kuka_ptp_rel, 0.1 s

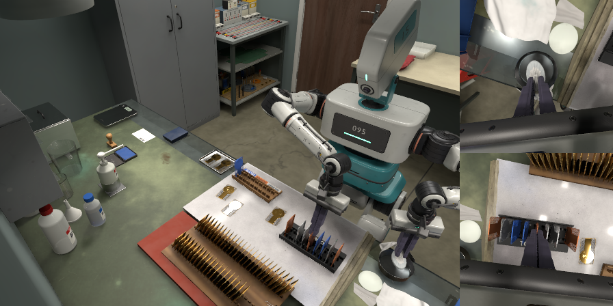R joints 114 1 -110 87 104 -73 81, 470 44 101, 21 -2 -98, 0 -100 2, 1. L joints 89 73 -86 132 92 -92 86, 331 284 62, 0 0 -100, 45 -89 0, 10. Torso joints 250. Base. Camera 1140 313 942, -57 -55 -60, -68 73 -3

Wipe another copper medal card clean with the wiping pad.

R: GRIP(0.0)
L: GRIP(0.0)
